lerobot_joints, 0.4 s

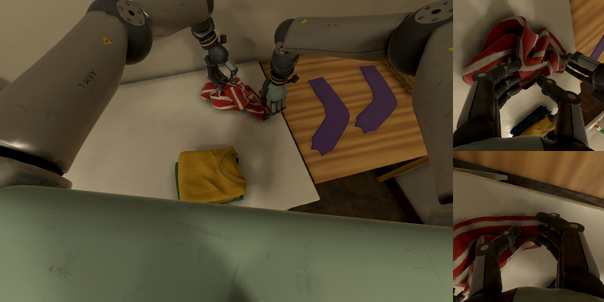R joints 92 10 -125 64 -58 17 -69, 626 -110 850, -1 3 -100, -80 -60 -1, 27, tips 0 -23 145, 23 21 147, 0 22 147, -23 22 147. L joints 89 0 -134 31 -47 59 -147, 690 60 913, -15 -40 -91, -30 -86 42, 25, tips 0 22 145, 23 -21 146, 0 -21 146, -23 -21 146. Torso joints 783. Base. Head 6 64. Camera 119 6 1488, 43 4 -90, 10 -100 0
{"right_j1.pos": 91.8, "right_j2.pos": 10.1, "right_j3.pos": -125.0, "right_j4.pos": 64.0, "right_j5.pos": -57.8, "right_j6.pos": 17.2, "right_j7.pos": -69.0, "right_grip.pos": 22, "right_thumb_x.pos": 0.0, "right_thumb_y.pos": -23.3, "right_thumb_z.pos": 144.8, "right_index_x.pos": 23.0, "right_index_y.pos": 21.3, "right_index_z.pos": 146.7, "right_middle_x.pos": 0.0, "right_middle_y.pos": 21.8, "right_middle_z.pos": 147.0, "right_ring_x.pos": -23.0, "right_ring_y.pos": 21.6, "right_ring_z.pos": 146.5, "left_j1.pos": 89.3, "left_j2.pos": 0.2, "left_j3.pos": -134.1, "left_j4.pos": 30.9, "left_j5.pos": -46.7, "left_j6.pos": 58.8, "left_j7.pos": -147.3, "left_grip.pos": 20, "left_thumb_x.pos": 0.0, "left_thumb_y.pos": 22.2, "left_thumb_z.pos": 144.9, "left_index_x.pos": 23.0, "left_index_y.pos": -21.4, "left_index_z.pos": 146.1, "left_middle_x.pos": 0.0, "left_middle_y.pos": -21.0, "left_middle_z.pos": 146.2, "left_ring_x.pos": -23.0, "left_ring_y.pos": -21.0, "left_ring_z.pos": 146.3, "t1.pos": 783.0, "forward.pos": 0.0, "left.pos": 0.0, "turn_left.pos": 0.0, "pan.pos": 5.6, "tilt.pos": 64.3}

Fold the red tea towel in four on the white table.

{"right_j1.pos": 90.7, "right_j2.pos": 9.7, "right_j3.pos": -125.3, "right_j4.pos": 62.9, "right_j5.pos": -57.1, "right_j6.pos": 17.0, "right_j7.pos": -69.3, "right_grip.pos": 22, "right_thumb_x.pos": 0.0, "right_thumb_y.pos": -23.7, "right_thumb_z.pos": 144.6, "right_index_x.pos": 23.0, "right_index_y.pos": 21.7, "right_index_z.pos": 146.8, "right_middle_x.pos": 0.0, "right_middle_y.pos": 21.6, "right_middle_z.pos": 147.0, "right_ring_x.pos": -23.0, "right_ring_y.pos": 21.1, "right_ring_z.pos": 146.4, "left_j1.pos": 89.3, "left_j2.pos": 0.2, "left_j3.pos": -134.2, "left_j4.pos": 30.9, "left_j5.pos": -46.7, "left_j6.pos": 58.8, "left_j7.pos": -147.3, "left_grip.pos": 20, "left_thumb_x.pos": 0.0, "left_thumb_y.pos": 22.7, "left_thumb_z.pos": 145.0, "left_index_x.pos": 23.0, "left_index_y.pos": -21.5, "left_index_z.pos": 146.1, "left_middle_x.pos": 0.0, "left_middle_y.pos": -20.4, "left_middle_z.pos": 146.3, "left_ring_x.pos": -23.0, "left_ring_y.pos": -21.1, "left_ring_z.pos": 146.1, "t1.pos": 783.0, "forward.pos": 0.1, "left.pos": 0.0, "turn_left.pos": 0.0, "pan.pos": 5.6, "tilt.pos": 64.2}
